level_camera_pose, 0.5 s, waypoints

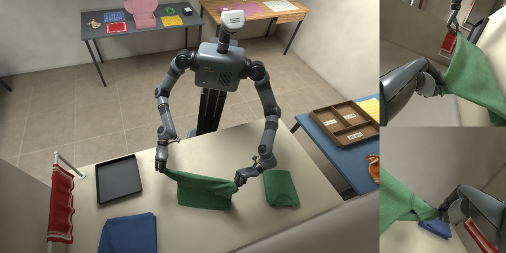R -116 1020 430, -9 80 -60, -1 -60 -80, 0, tips 13 39 123, 24 49 125, 6 51 126, -13 47 121. L 298 1020 347, -35 76 -56, 89 46 7, 0, tips 6 -53 116, 23 -35 115, 6 -46 64, -14 -43 56. Base. Camera 1252, 3 81 59, 100 -4 0
R471755357491580440499440420000t500500500i500500500m500500500r500500500 L575755337465576444589546507000t500500500i500500500m500500500r500500500 B500500500

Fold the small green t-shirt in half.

R474768372493584446498446416000t510541477i498475487m500485491 L577768351466580451589544511000t515481490i499512491m500501500
